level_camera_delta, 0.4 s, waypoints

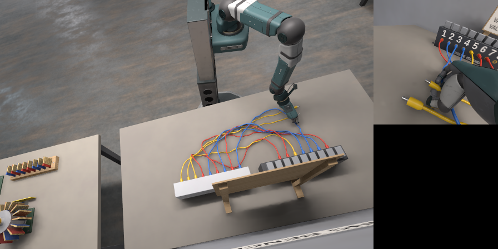R 414 1187 569, 38 92 7, 18 0 -98, 9, tips 18 30 106, 18 64 108, 6 43 74. Base. Camera 2004, -17 89 43, 98 18 0

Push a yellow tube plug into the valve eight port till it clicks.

R484501497500500503500t499500500i499500500m499500501 B500500500
